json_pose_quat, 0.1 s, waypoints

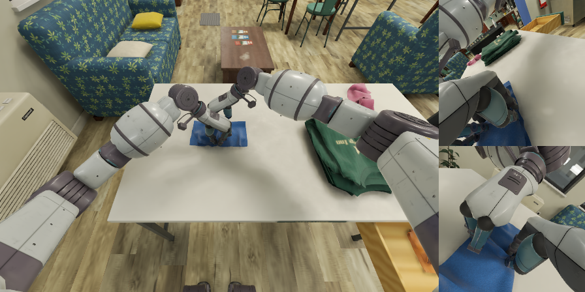R 741 0 822, 0 1 -100, 0 100 1, 0, tips 23 41 153, 30 62 155, 6 61 153. L 639 1 822, 0 -2 -100, 0 100 -2, 1, tips 21 -42 154, 31 -62 155, 6 -65 155. Base. Head 0 55. Camera 189 0 1426, 57 0 -82, 0 -100 0
{"right": {"position": [0.741, 0.000, 0.822], "rotation": [0.001, -0.001, -1.000, -0.006], "gripper": 0.000, "thumb": [0.023, 0.041, 0.153], "index": [0.030, 0.062, 0.155], "middle": [0.006, 0.061, 0.153]}, "left": {"position": [0.639, 0.001, 0.822], "rotation": [0.001, 0.000, 1.000, -0.010], "gripper": 0.001, "thumb": [0.021, -0.042, 0.154], "index": [0.031, -0.062, 0.155], "middle": [0.006, -0.065, 0.155]}, "base": [0.000, 0.000, 0.000], "head": [-0.001, 0.961]}

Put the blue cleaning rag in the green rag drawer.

{"right": {"position": [0.741, 0.000, 0.837], "rotation": [0.002, -0.001, -1.000, -0.007], "thumb": [0.023, 0.060, 0.147], "index": [0.029, 0.050, 0.149], "middle": [0.007, 0.059, 0.152]}, "left": {"position": [0.639, 0.001, 0.837], "rotation": [0.000, 0.000, 1.000, -0.012], "gripper": 0.000, "thumb": [0.024, -0.062, 0.148], "index": [0.029, -0.049, 0.150], "middle": [0.006, -0.060, 0.152]}, "head": [-0.001, 0.959]}
